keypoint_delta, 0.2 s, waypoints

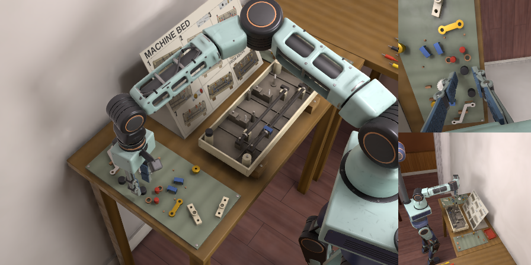R -160 1042 635, 0 100 0, -51 0 -86, 35. Base. Camera 1093, -1 79 61, 100 1 0

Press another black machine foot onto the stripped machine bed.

R501500500498501500499500499 B500500500
